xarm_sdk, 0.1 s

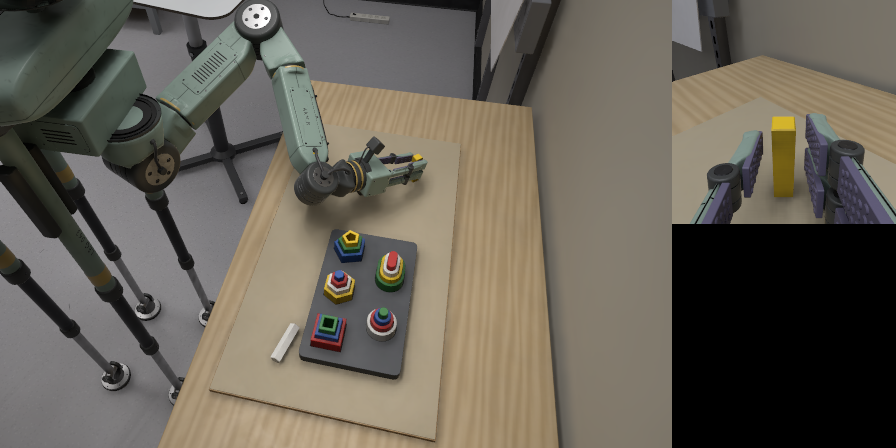R 757 153 70, 73 63 -27, 66 -76 0, 30. Base. Camera 724 -617 820, -10 61 -79, 98 17 0
arm.set_servo_cartesian([756.5, 153.3, 70.4, -179.6, -74.1, 40.6])
arm.set_gripper_position(215)
base.move(0.0, 0.0, 0.0)

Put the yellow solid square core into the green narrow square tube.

arm.set_servo_cartesian([757.4, 154.5, 74.4, -180.1, -64.7, 41.1])
